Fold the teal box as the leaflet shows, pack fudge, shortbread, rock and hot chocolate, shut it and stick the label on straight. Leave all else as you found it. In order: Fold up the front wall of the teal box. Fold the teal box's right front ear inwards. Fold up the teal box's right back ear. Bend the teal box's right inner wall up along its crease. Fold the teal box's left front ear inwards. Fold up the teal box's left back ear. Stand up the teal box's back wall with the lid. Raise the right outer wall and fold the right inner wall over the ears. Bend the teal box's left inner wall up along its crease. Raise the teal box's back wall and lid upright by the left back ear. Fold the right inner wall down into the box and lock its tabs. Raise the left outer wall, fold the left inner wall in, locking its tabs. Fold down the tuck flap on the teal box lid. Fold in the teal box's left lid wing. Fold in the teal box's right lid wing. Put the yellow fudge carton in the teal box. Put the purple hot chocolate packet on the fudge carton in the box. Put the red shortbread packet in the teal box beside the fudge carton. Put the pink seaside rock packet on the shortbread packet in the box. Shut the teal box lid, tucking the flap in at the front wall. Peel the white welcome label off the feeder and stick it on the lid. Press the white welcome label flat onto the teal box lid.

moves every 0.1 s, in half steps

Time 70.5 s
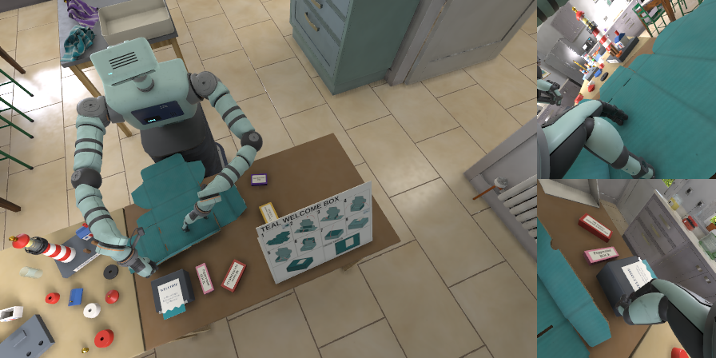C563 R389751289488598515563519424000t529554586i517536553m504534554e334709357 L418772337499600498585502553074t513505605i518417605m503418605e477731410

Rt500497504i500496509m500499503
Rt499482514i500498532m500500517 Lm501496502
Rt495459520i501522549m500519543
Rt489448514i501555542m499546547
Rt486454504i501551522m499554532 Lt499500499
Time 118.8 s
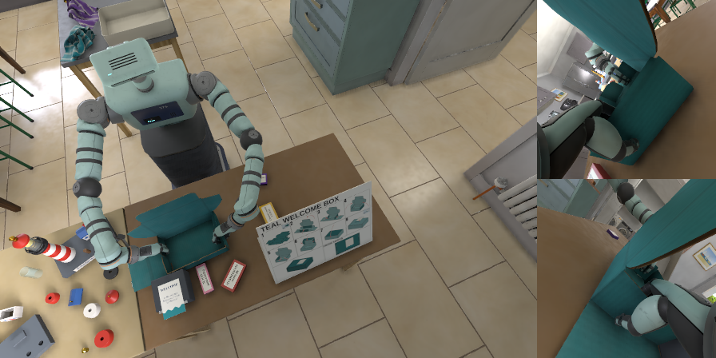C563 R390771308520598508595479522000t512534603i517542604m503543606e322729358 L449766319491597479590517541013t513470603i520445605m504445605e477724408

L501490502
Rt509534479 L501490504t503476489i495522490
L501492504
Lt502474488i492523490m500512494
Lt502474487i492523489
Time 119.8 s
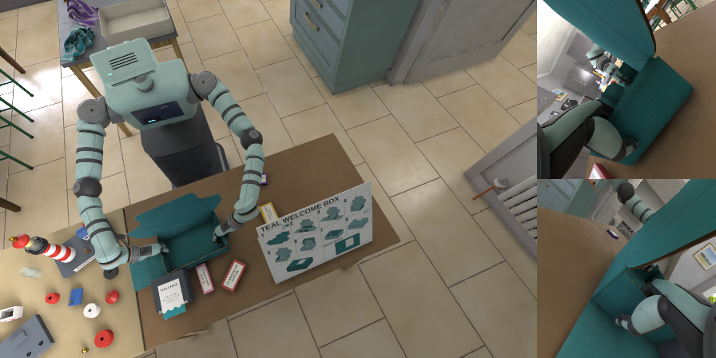C563 R390771308520598508595479522000t513533604i517542604m503543606e322729358 L449765319491597479590517541011t513470603i518446605m502446605e477723408

L497496500
hold
hold
L497492500
L497490500
hold
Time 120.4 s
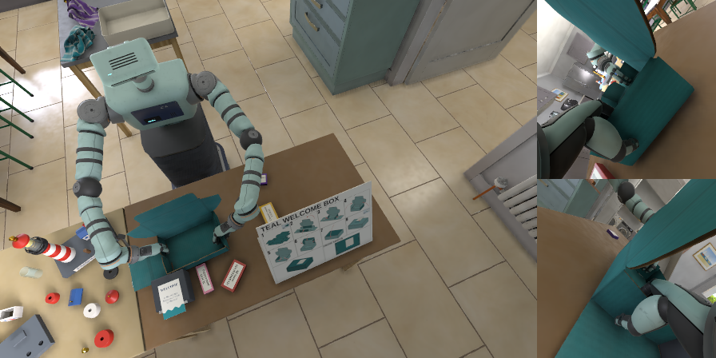C563 R390771308520598508595479522000t513533604i517542604m503543605e322729358 L449764319491597479590517541011t513470602i517446605m502446605e477723408

hold
hold
L497504502t506472486m502515492
L497512502
L497514502
L498512504
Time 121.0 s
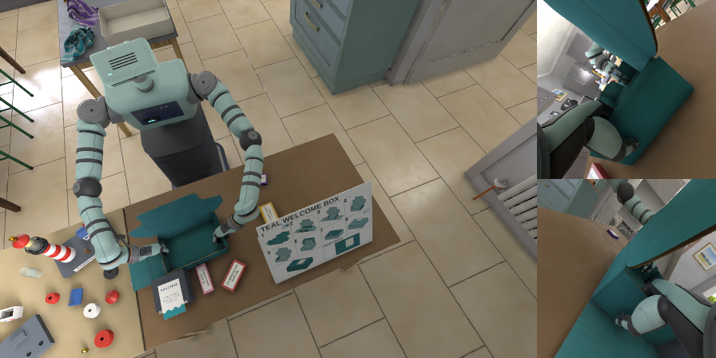C563 R390771308519598508595479522000t513533604i517542604m503543605e322729358 L449766319491597479590517541011t513470603i517447605m503447604e476724408

L498510504
L498512504e495502496
L498514504
L500516503
hold
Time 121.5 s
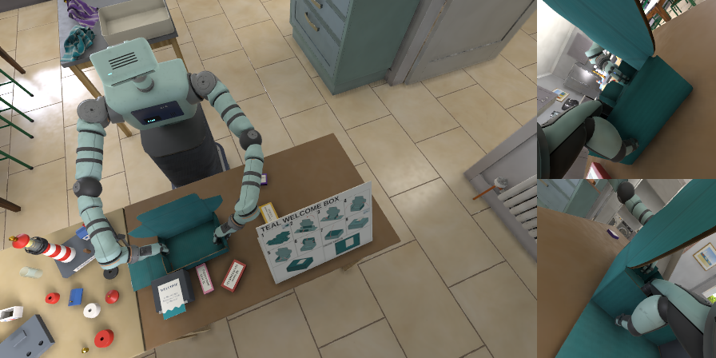C563 R390771308519598508595479522000t512533604i517542604m503543606e322729358 L449767319491597478589518541010t512470602i517447605m503447604e476724408

hold
L498518504
L498520504
Lt505470483i499522490m501511496
L497520502502500499500
L497520502
hold
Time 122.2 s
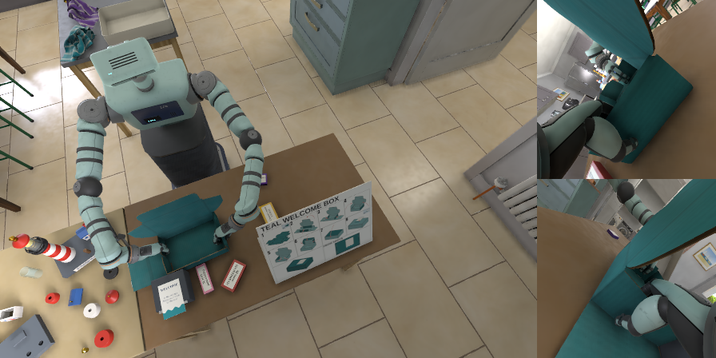C563 R390771308519598508595479522000t512533604i517542604m503543606e322729358 L449767319491597478589518542009t513468602i522447605m504446604e476724408

hold
L495522506487498492500t504474486i495520491m500510496
L493524507474496487500t503480491i495516494m499508497
L495530506480498489500t503484494i497513495m499507498
L497534502t503487496i500512496m500506498
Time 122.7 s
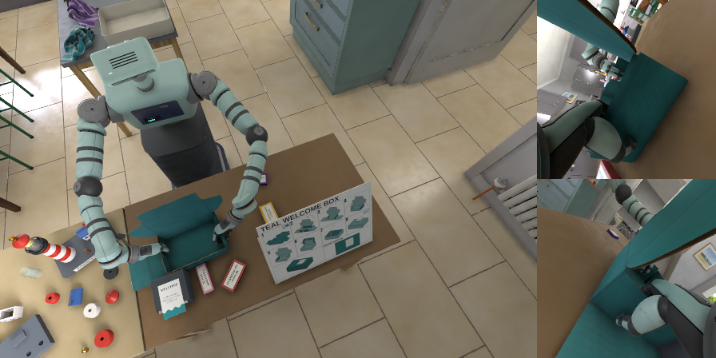C563 R390771308519598508595479522000t512533604i517542604m503543606e323729358 L449767319498593464589518542010t511469601i517446605m503446605e482726413

R500502500 L497538500t504489497i500510497m501505498
L497540500t504491497i500509497
R499500498 L500500497500500500500t504491498m501504499
hold
R500500500
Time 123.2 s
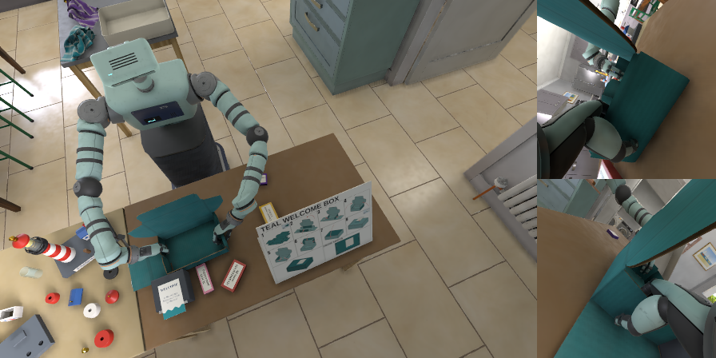C563 R390771307519598508595479522000t513533604i517542604m503543605e322729358 L449767319498593464589519542011t512470602i518447604m504446605e482726414

hold
hold
L497516502502502499500t502486495i499510497m500505498
L497524502t504475488i499518493m500509496
L497520502t505470483i499521490m500511495
L497512502t507470484i499522490m500512495
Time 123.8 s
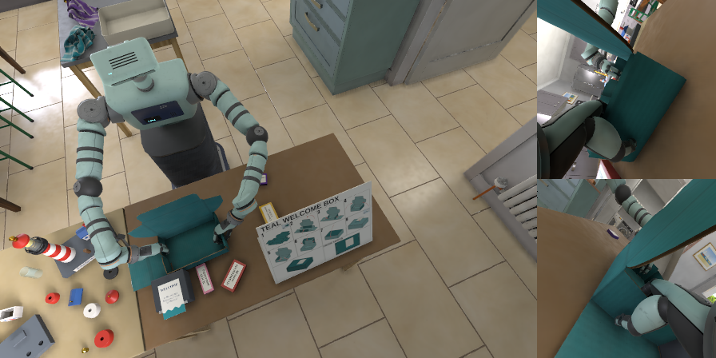C563 R390771308519598508595479522000t513533604i517542604m503543605e323728358 L449768319498593464589518541006t510467601i517449604m504448604e482727414

L496508501
L496506498
Lt508471483
L497508500503500500500
hold
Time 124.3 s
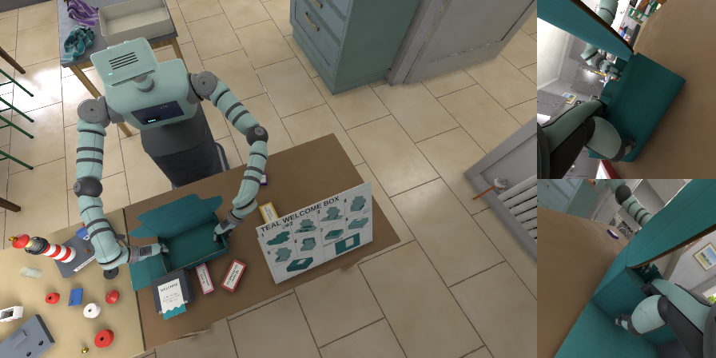C563 R390771308519598508595479522000t513533604i517542604m503543605e323729358 L449768319498594465589518541005t510467601i515450604m503449604e482726414

hold
Lt506477488i502517492m501508496
Ri498480487m502481486 L496506498t505484493i502512495m501506497
L496510501t504490497i500508498m500503499
L494516502t502493498i498505498m500502499
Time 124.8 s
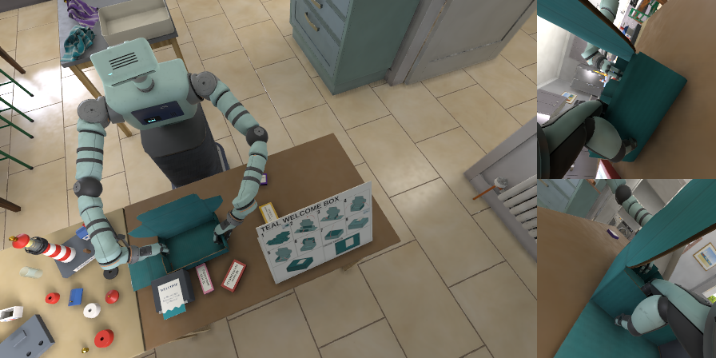C563 R390771308519598508595479522000t513533604i518542604m503543605e322728358 L449768319498594465589518542007t511468602i518450604m504448604e482726414

L496520501t502495499i499503499m500501499
L497524500t503496500i500502500
L497526500t504498500m500501500
L498524501t504498500i500502499m500500501
Lt504498500i500501499
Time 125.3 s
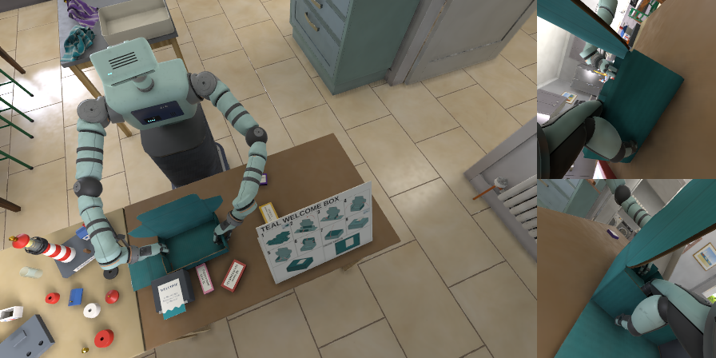C563 R390771308519598508595479522000t513533604i518542604m503543605e323728358 L449769319497594465589518542010t510471603i518449605m503447604e482728414

Lt504498500
Rt509533480i497480488m502482487 Lt503498500i500501500
Lt503498500
L501518502t503499500i500501500
L501526502t503500500i500499500
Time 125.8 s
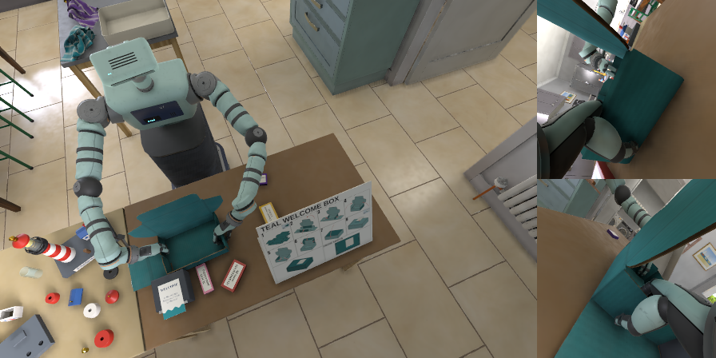C563 R390771307520598508595479522000t513533604i518542604m503543605e323728358 L449770319498594466589518542012t510472603i518448604m503447605e481728413

L501534502t503500501m500499500
L502534503t503500501
hold
Lt503499500i500499501
L507526503
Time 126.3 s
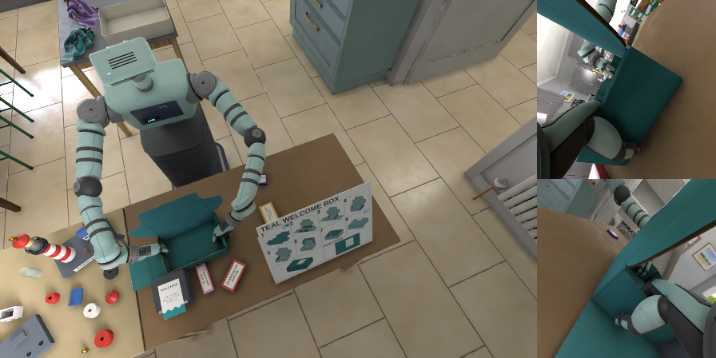C563 R389771308520598508595479522000t513533604i518542604m503543605e323728358 L448771319498594467589517542017t511476604i518446605m503446605e480728413

hold
hold
Rt507528485i498484491m502484489 L507512503t502494499i500503499m500501500
R502500503t507524489i498486493m502485490 L507502503t502489497i500506498m500503499
R506500508t506520491i498488494m501487492 L509500509t503484495i500509497m500505498
R507500517t506519492i499490495m502488493 L512500516496502501500
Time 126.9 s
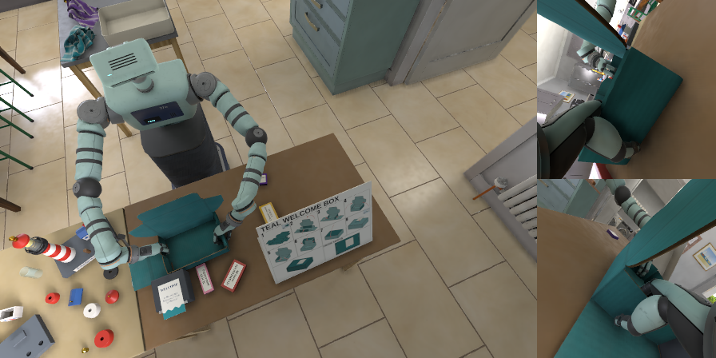C563 R390771308520598508595479522000t513533604i519542604m503543605e322729358 L449771319499594467589516542013t512474604i518449605m503448605e482728413

R512500531500502500500t506517493i498492496m501489493 L515500528t502484495i499508498m500504499
R517500545t505516494i496494497m501489494 L522500541496504501500
R522500555500504500500i498493497m501490494 L526502550i500506498e532502539
R525500563t504515495 L528502556498504501500i500505498
R527500569500504500500m499489494 L531502561500506503500t502483494
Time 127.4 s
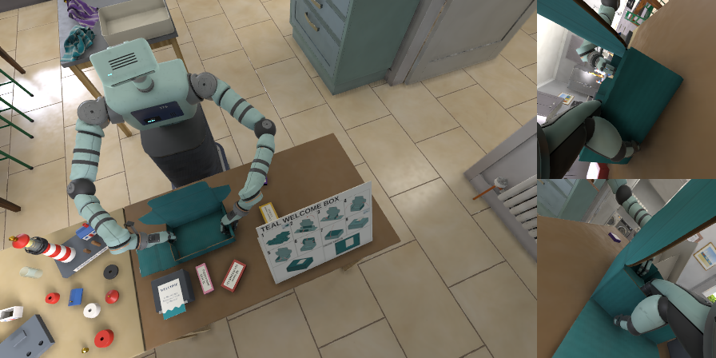C563 R396770321519598508596480519000t514532604i518543604m507543605e313732360 L455771331499594466590516540010t512474604i518452604m503450604e490726423

R531500571t503514495m497488493 L532502563
R530500570502502499500 L531502561497504502500
R528502564502504499500i499493497m498489494 L530502560497506502500
R524502554m499490494 L527502552
R519500548 L520502542
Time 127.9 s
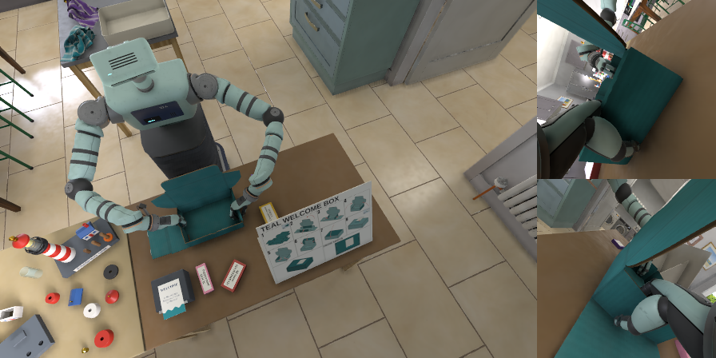C563 R403770337519598507596480517000t513532604i519543604m502542605e308735361 L463771346498594466591516538010t512473604i518452604m503450604e499726437

R513500535500502500500m501491495 L515502531
R508500521m503494496 L509502520497504502500
R505500511 L504502512
Rm501491495
R500500503 Lt501484494
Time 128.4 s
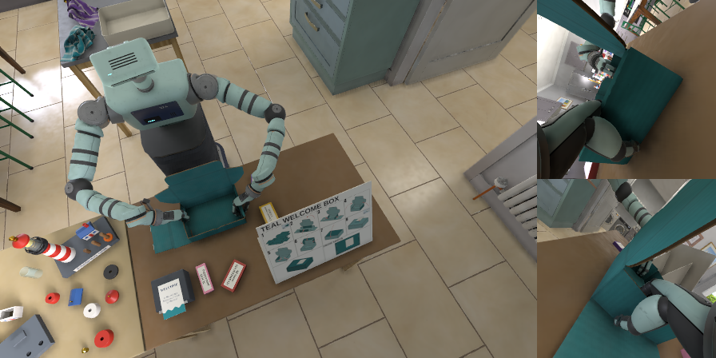C563 R405770341520598507597480516000t514532604i519543605m505543605e308735361 L465771349497594466592516537010t512473604i518452604m503450604e501725442

hold
Rt503510496i499495498m498491495
Rt501504499i499498499m499497498 L500510503
R500498503t500499500i500501500m500501500 L500518503
R501482502t500499500i500501500m501502500 Li500503498
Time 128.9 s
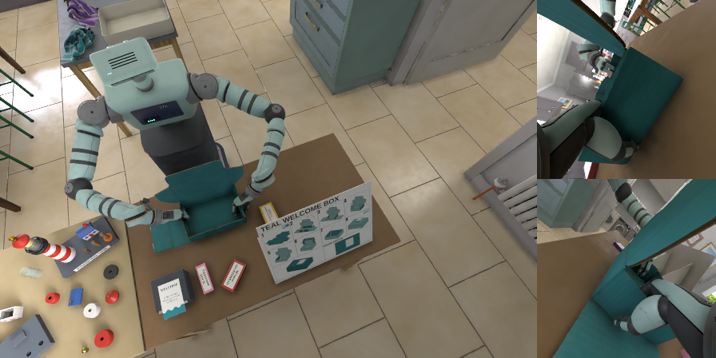C563 R405770341520598507597480516000t513531604i518544605m505544606e308735361 L465771349497594466591516537009t511473604i518452604m503450604e500725441

R502460499t500498500i501502500m501502500 L501518502t503485495i500505498
R502438499t500498500i500502500m501502500e498462487
R500424500t500495500i500506500m501507500 L500518503
R495418496t500490500i500512501m500513500
R489420491499504498500t500485500i500516501m499515500
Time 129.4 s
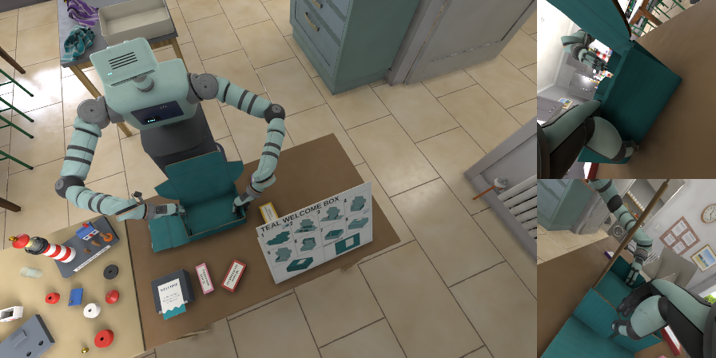C563 R405754341520598507597480516013t513525605i519551605m506552606e307725358 L465771349496594466591517537009t511473604i518451604m503450604e500726441

R462446470496512498500t500482500i499519500m498516500
R433474447492520499500t499482500i499519500m498518500
R419490437490524497500t499486500i499515500m499516500
R417494434489526495500 L498518501
R420498434488526496500
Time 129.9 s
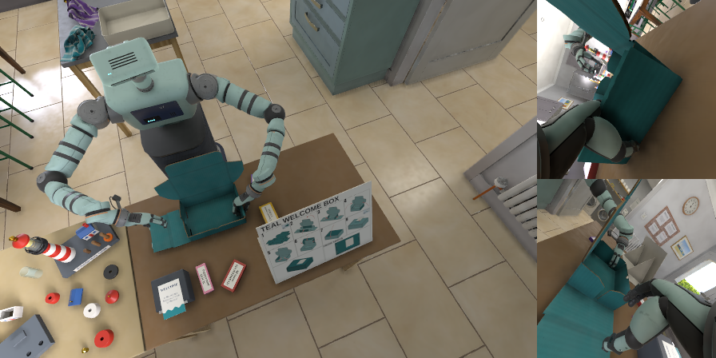C563 R385746325523597494597477497062t512502605i518576606m504577606e292721361 L465771349496594466591517537009t511473604i518452604m503450604e500726441

R425504438489524498500
R447532456493518500500
R471562476496510501500
R489560491
R499542498
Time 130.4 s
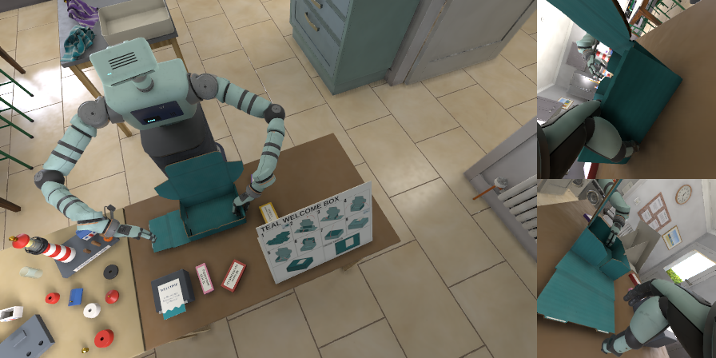C563 R375757317523596487596476488064t512501605i518577606m504577606e284726366 L465771349496594466591517537009t511473604i518452604m503450604e500726441

R503520500
R501506502
hold
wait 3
R503498500
R503498498
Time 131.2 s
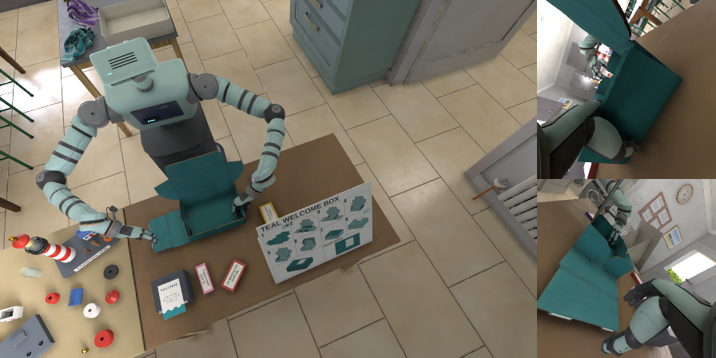C563 R375759317522597486596476488064t512501605i518577606m504577606e284727366 L465771349496594466591517537009t511473604i518452604m503450604e500726441

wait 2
R501498502
hold
Ri500501500m499499499
Rt501497500i499504500m499488496
Rt501493499i497508499m500470485
Rt501490499i496510498m501465470
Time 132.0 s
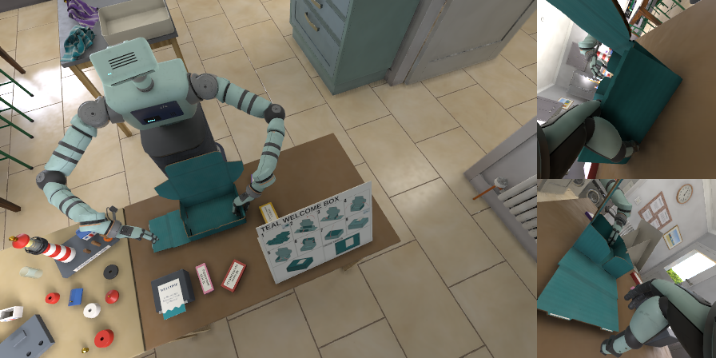C563 R375759317522597486596476488061t513498605i517581606m503563601e284727366 L465771349496594466591517537009t511473604i518452604m503450604e500726441

Rt500491498i496508498m502474463
Rt500495499m501488473
hold
Rm500499496
hold
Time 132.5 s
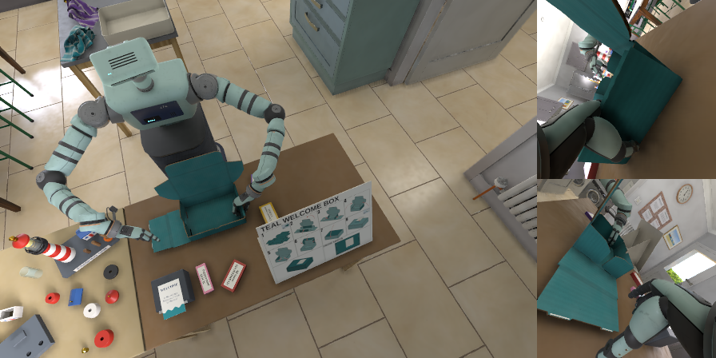C563 R375759317522597486596476488061t513490603i513589604m505536563e284727366 L465771349496594466591517537009t511473604i518452604m503450604e500726441

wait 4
R500504500t500508501i500490500
R501510502t500512497i500484492
R503512500t500515490i500484488
R503510500t500513487i501489488
R503510500t500510490i501490494
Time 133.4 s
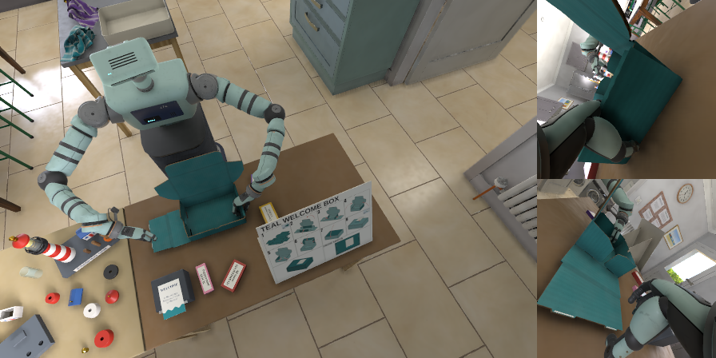C563 R376762317522597487596476488034t513507596i513570593m505536563e285729367 L465771349496594466591517537009t511473604i518452604m503450604e500726441

R503514500t500510494i501490498e504504499
R503532500t500510498i500495500e506512501
R504548502t500505499i500496500
R504546502
R506536501
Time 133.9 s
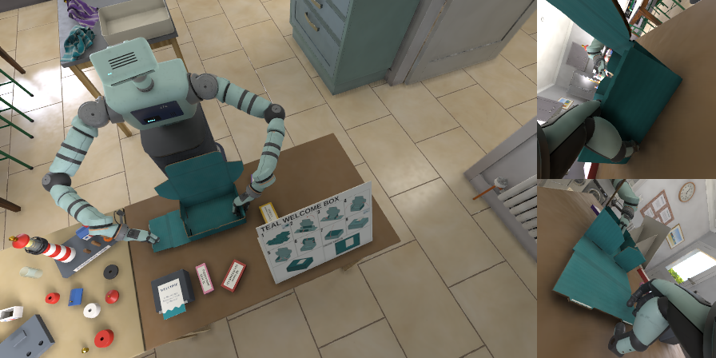C563 R376771317522597487596476488018t513518590i514560591m505536563e286733367 L465771349496594466591517537009t511473604i518452604m503450604e500726441

R508524504t500501500i500499500
R512512506
R515506507t501502500
R516506506t501500501i500498500m500500499
R516504506t502503500i501495498m500500498
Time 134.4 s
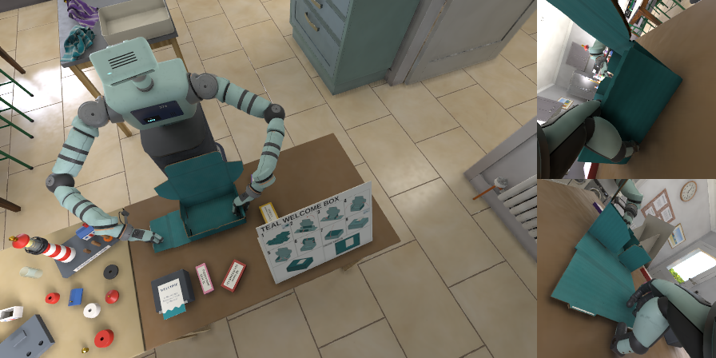C563 R379774318522597486596476488017t512519589i514559591m505536563e288735367 L465771349496594466591517537009t511473604i518452604m503450604e500726441

R517502507t502506499i501492497m500500497
R516498506t503502501i500502501m500500501
R516490506i499504502
R516484506t504502500m500500502 Lt503484495
R515478507t505504499
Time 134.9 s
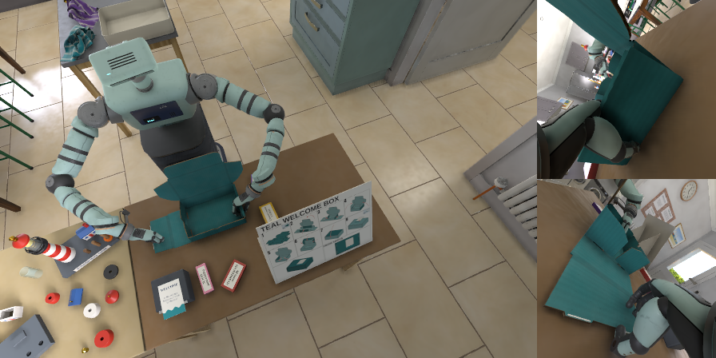C563 R380774318522597486596476488018t511517592i514558592m505536562e288734366 L465771349496594466592517537010t511474604i518453604m503451604e500726441

R515474507t506505498
R517472507t507506497 L501518502498502501500
R521472509t507507497
R528470512t507508496
R534468513t507508497
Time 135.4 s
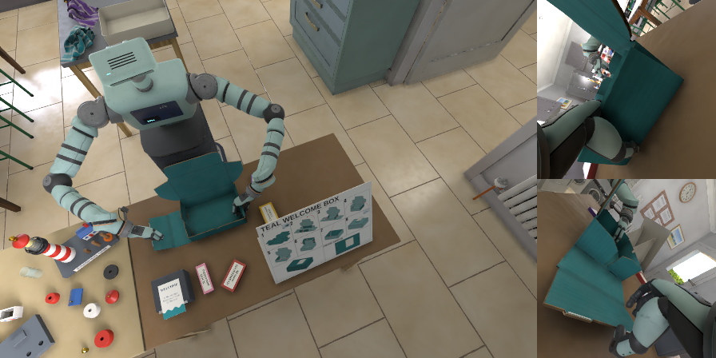C563 R382766319522597486596476488019t512516591i514559592m505536563e289730365 L465771349497594467592516537010t511475604i518453604m503451604e500726441

R538472515t507509497
R543478516t507509497
R546484517
R543484516
R540486518 L498518501
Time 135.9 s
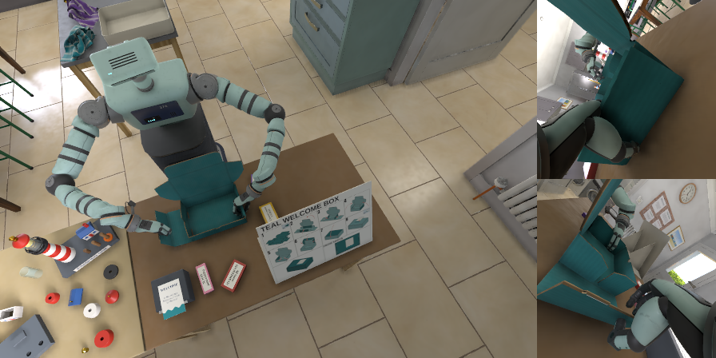C563 R392760323522597486596476488015t516521588i514559592m505537563e295728362 L465771349496594467592516537010t511474604i518453604m503451604e500726441

R535494515t502505500
R527498510t503505499m500499499
Rm501498498
Rt504507497m501497497
R506498501t504508497
Rt504509496m500498498
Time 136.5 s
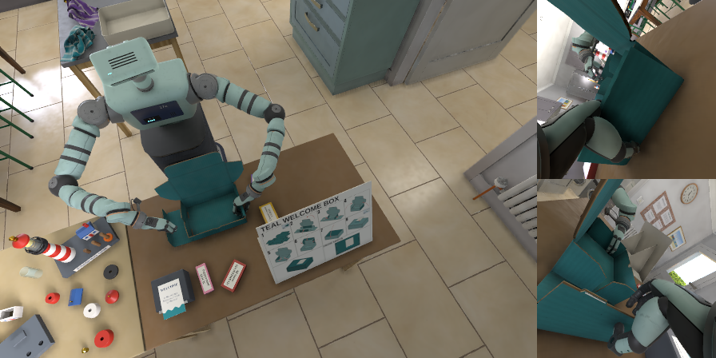C563 R397759325522597486597477488019t514517592i514559592m505538564e298728361 L465771349496594467592516537010t511475604i518453604m503451604e500726441

R504496502m500498497
R504480502m500497497
R504460502t504510496
R500440500503504498500m500497497
R489430498509510499500t503510496
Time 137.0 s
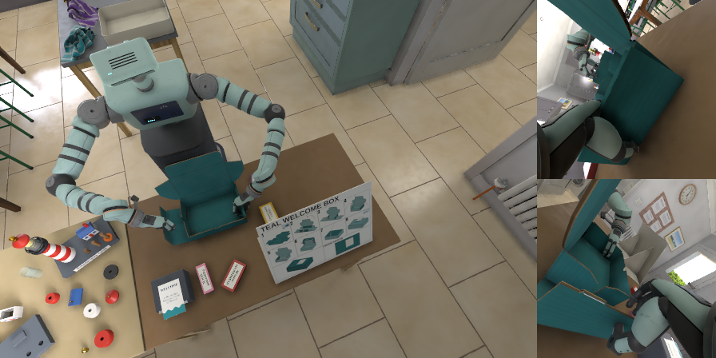C563 R397753325522597486596477488018t515517591i514559592m505537563e298723360 L465771349496594466592517537010t511474604i518453604m503451604e500726441

R470446496523524501500t502510496
R451472493534538503500
R441486490539544504500
R439490489541544503500t500505498
R436492489541544503500t500504498
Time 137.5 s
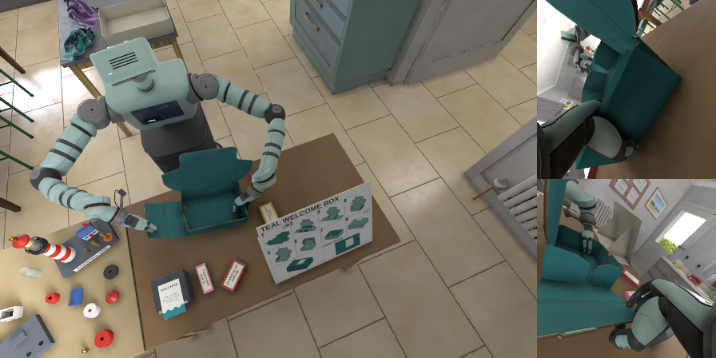C563 R385744324519598510587488451012t516523590i514559592m505536560e290714361 L465771349495594465592518536005t512471604i517454602m503451604e500726442

R435500487538542505500t500503498
R431520482530532504500t501502498i500499500m500499501
R431542478520520503500t501502497 Lt501493497
R452546485510510503500t500498499m500501502
R476536490t499496501i500499500m500502502
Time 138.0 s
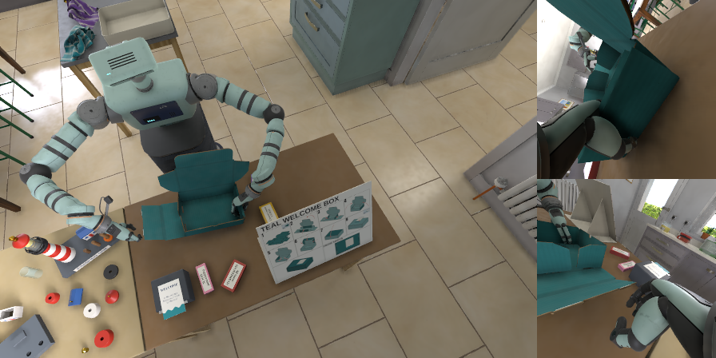C563 R368751321522594527572503430010t515524589i514559592m505535561e281713366 L464771349495594465592518536005t513467602i518450604m503448605e500726441

R492520496t499496501
Rt499497501
hold
hold
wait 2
R505498504
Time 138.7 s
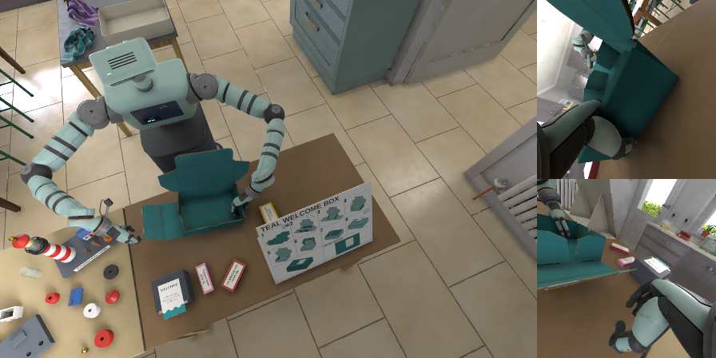C563 R367754320521594527572503430015t514520591i514559592m505536563e280714366 L464771349495594465592518536005t513467602i518450604m503448605e500726441

R507498503
hold
R503498500
hold
Ri500501500
Rt500498503i499504505m500500503
Rt500490511i500513512m499502517
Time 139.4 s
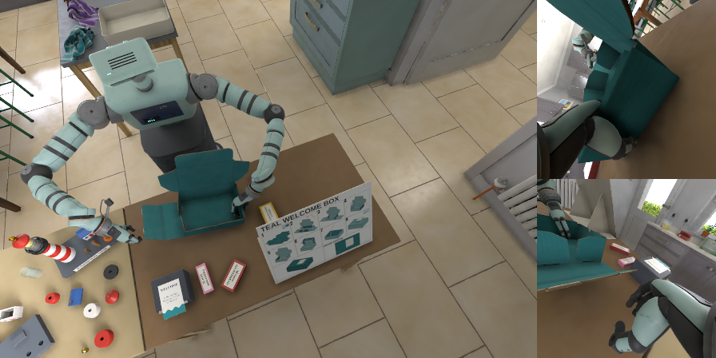C563 R367754320521594527572503430018t514519593i514562595m505536565e281714366 L464771349495594465592518536005t513467602i518450604m503448605e500726441

Rt501482514i501523513m498520535
Rt500477509i502522507m498546537
Rt500479502i504516500m499544524
Rt498487499m500530507
Rm500515500
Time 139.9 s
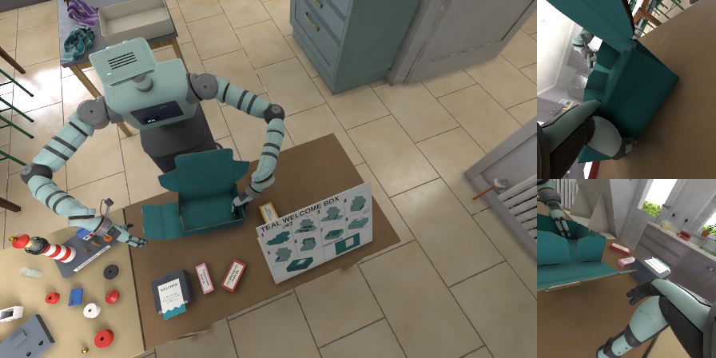C563 R367754320521594527572503430081t513491604i517589604m503582606e281714366 L464771349495594465592518536005t513467602i518450604m503448605e500726441

Rm500509500
hold
Rm500502500 L507516503500500497500t501494498i500505499
L502510503503500490500t500498500i500502500m500501500
L498504501507502483500t500501500i500499500m500499500
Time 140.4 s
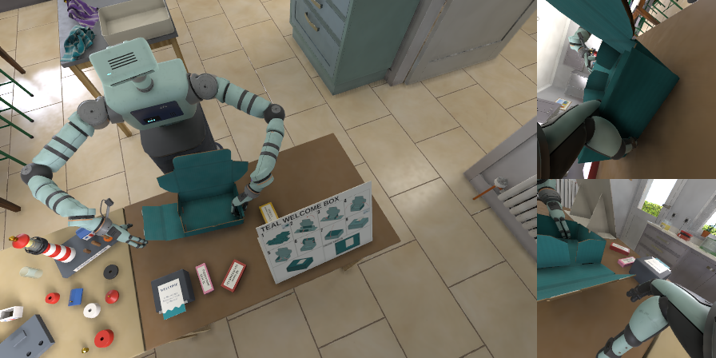C563 R368754320521594527572504430081t513490603i517589604m503589606e281715366 L464771349500594467592513536006t512468603i518450604m503448605e500725441

L498498501508502480500t500501500m500499500
L500494503506502481500t500502500i500498500m500498500
L500488503506500488500t500502500i500497500m500497500
L500480503505500494500t500507500i500494500m500494500e497480485
L500468503503500498500t501515501i500486501m500489500
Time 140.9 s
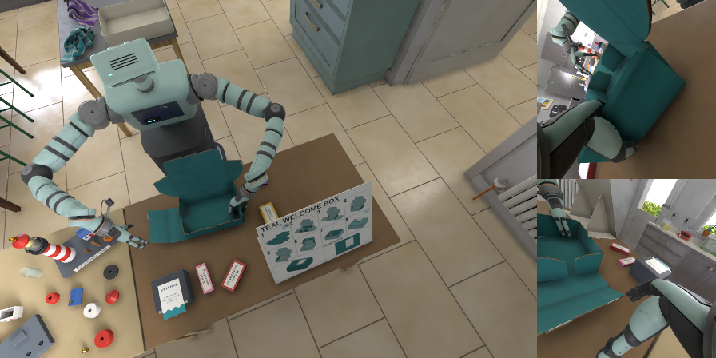C563 R368754320521594527572504430081t513490603i517589604m503589606e280714366 L464769349510595472594500535015t512472603i518445604m503444605e500719437

L501452502t501524500i500478500m500485500
L503430500t501530499i500475499m500485500
L506414501t501527498i500481500m500480499
L514408500501500504500t500513500i500491500m500486499
L530412494504498509500t499502501i500500501m500492500
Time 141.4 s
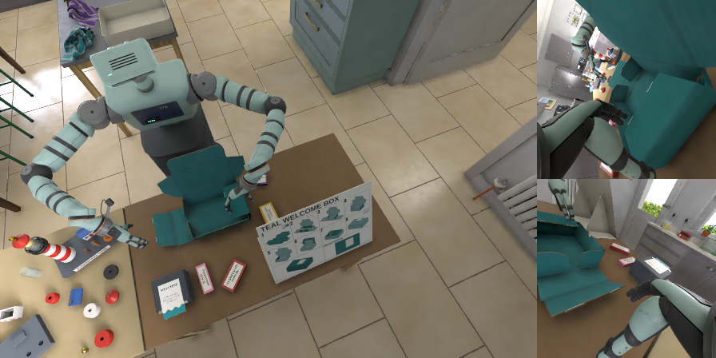C563 R368754320521594527572504430081t513490603i517589604m503589606e280714366 L467747348509596473593502536079t513508603i518415605m503417605e501710437

L549436483515498518500t499497501
L550460477524500524500
L491484487534504517500
L424502500541506506500
L397514499536504499500e459490438
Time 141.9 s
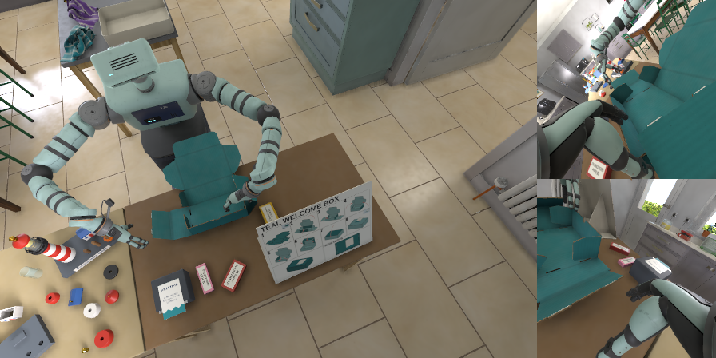C563 R368754320521594527572504430081t513490603i517589604m503589606e280714366 L466741346495600498594505535075t512505604i518417606m503416605e494707424

L402522496528500498500
L424522497519498499500
L450518499513498501500
L476508500506500501500t501499501
hold
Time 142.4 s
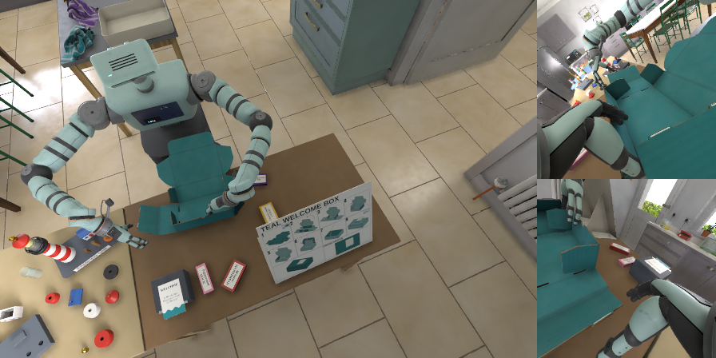C563 R368754320521594527572504430081t513490603i517589604m503589606e280714366 L448746345496599516594498535076t512505604i518417606m503416606e487707416

hold
L500498503
Lt500498500
hold
hold
